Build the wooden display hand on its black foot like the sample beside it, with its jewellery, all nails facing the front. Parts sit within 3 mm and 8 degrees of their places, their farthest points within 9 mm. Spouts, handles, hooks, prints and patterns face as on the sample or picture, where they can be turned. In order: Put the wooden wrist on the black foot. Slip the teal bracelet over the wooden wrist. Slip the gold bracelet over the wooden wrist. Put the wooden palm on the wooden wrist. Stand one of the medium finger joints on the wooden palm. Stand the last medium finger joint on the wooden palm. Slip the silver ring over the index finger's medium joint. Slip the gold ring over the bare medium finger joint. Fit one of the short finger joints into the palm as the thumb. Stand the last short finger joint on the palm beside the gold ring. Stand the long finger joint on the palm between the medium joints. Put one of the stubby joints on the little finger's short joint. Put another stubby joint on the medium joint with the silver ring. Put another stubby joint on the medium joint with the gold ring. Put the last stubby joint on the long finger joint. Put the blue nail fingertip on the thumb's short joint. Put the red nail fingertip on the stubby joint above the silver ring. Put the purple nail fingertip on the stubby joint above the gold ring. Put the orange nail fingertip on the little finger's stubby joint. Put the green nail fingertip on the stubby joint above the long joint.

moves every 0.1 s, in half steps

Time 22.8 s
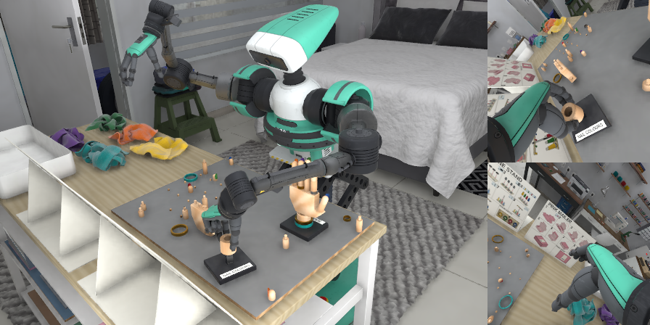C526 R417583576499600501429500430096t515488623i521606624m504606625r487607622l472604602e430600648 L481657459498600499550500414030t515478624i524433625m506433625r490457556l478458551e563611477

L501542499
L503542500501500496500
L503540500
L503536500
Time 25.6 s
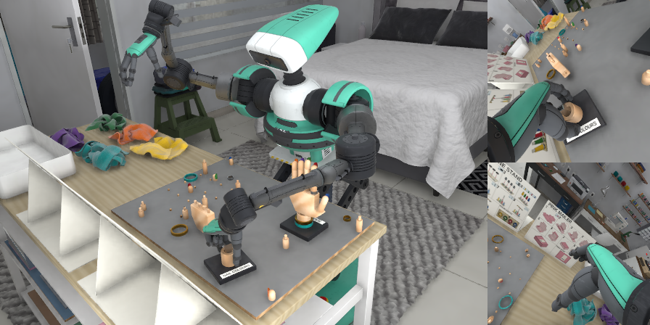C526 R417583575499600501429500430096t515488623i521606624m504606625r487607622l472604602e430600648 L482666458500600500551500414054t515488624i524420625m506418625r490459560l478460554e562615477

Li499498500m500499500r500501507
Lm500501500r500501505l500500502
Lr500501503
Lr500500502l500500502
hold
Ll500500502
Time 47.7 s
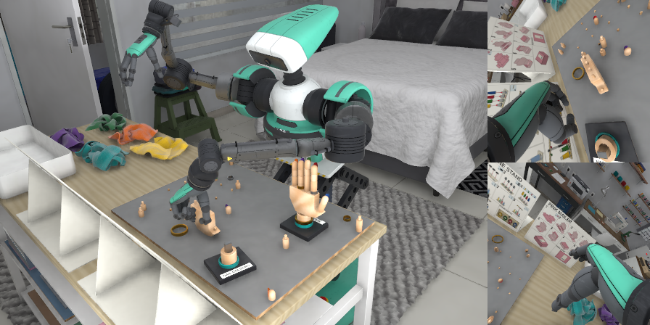C526 R417583575499600501429500430096t515488623i521606624m504606625r487607622l472604602e430600648 L461652472509598484580483443009t517470607i518436608m507456574r490460566l478461559e555605480

L439510569507462513500e487494504
L439508569507462513500e482490507
L440510567507462510500e476490510
L440512567507462510500e469484514
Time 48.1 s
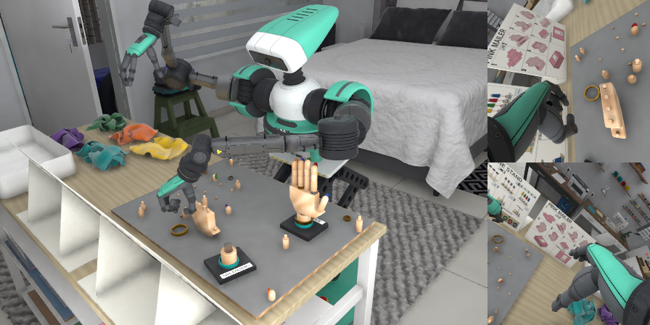C526 R417583575499600501429500430096t515488623i521606624m504606625r487607622l472604602e430600648 L448654486505599491594492466009t517470607i518436608m507456574r490460566l478461559e551604481

L444526566508462509500
L449538559508462509500
L461556544508464509500
L476566530507468507500
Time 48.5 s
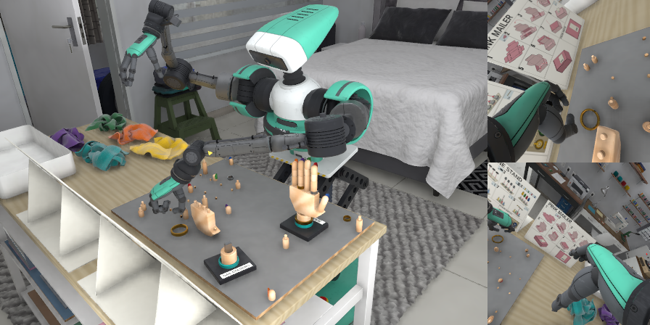C526 R417583576499600501429500430096t515488623i521606624m504606625r487607622l472604602e430599648 L438663497501600497600498492009t517470607i518436608m507456574r490460566l478461559e544603484

L489560514504478504500e490508504
L497544506503488503500e494502503
L500524500501494501500
L501514501
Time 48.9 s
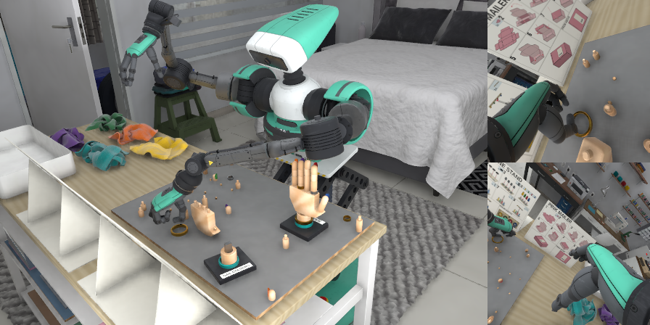C526 R417583575499600501429500430096t515488623i521606624m504606625r487607622l472604602e430599649 L437670498500600499600500500009t517470607i518436608m507456574r490460566l478461559e543605485

hold
hold
hold
L503514500
L504526499501500501500
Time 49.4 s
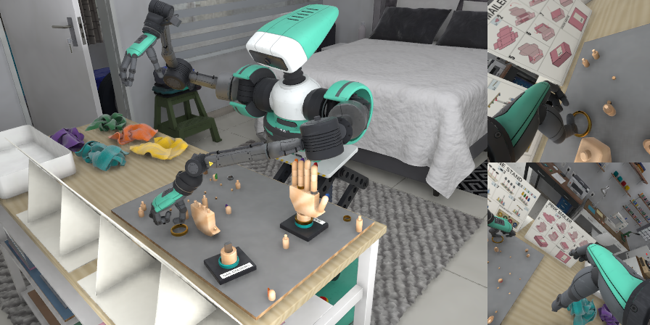C526 R417583576499600501429500430096t515488623i521606624m504606625r487607622l472604602e430599649 L437671499500600499600500500009t517470607i518436608m507456574r490460566l478461559e542605485

L506532500
L503530500
L501524501
L500516500
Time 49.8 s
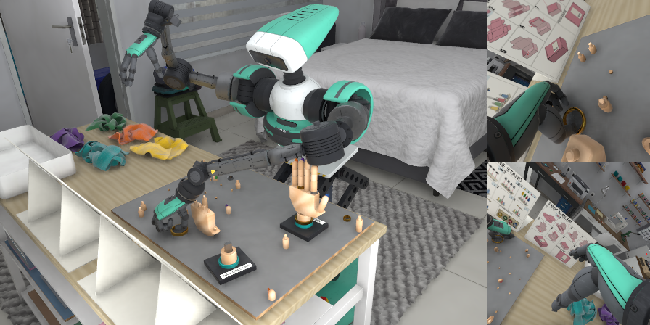C526 R417583575499600501429500430096t515488623i521606624m504606625r487607622l472604602e430599649 L437677499500600500600500500009t517470607i518436608m507456574r490460566l478461559e542608484

hold
L500506500
hold
hold
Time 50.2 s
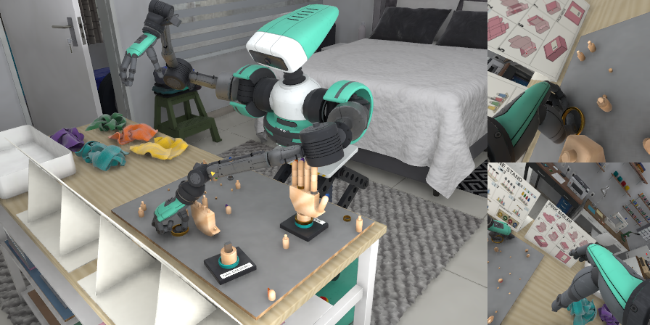C526 R417583575499600501429500430096t515488623i521606624m504606625r487607622l472604602e430599649 L437678498500600500600500500009t517470607i518436608m507456574r490460566l478461559e542609485

L501502501
hold
Lt500497500i500503500
Lt500495500i500505500
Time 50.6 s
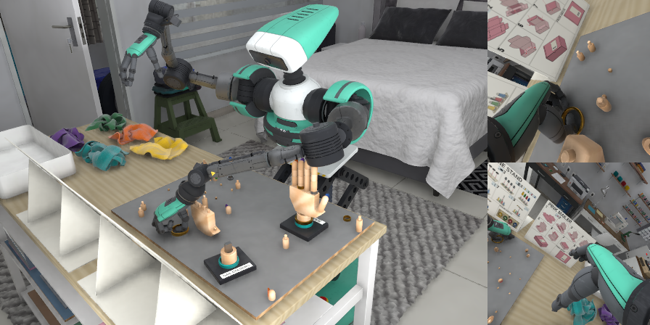C526 R417583575499600501429500430096t515488623i521606624m504606625r487607622l472604602e430599649 L437678499500600500600500500008t517469607i518437608m507456574r490460566l478461559e542609484

hold
L500504500i501505500
Li501505500
Lt500499500i501505500
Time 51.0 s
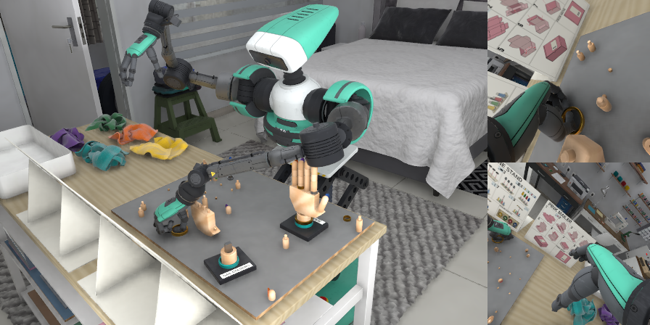C526 R417583575499600501429500430096t515488623i521606624m504606625r487607622l472604602e430599649 L437678499500600500600500500001t517465607i519442608m507456574r490460566l478461559e542609484

Lt500498500i500505500
Lt500497500i500505500
Lt500497499i500505499
Lt500496500i501505499
Lt500495499i501505498
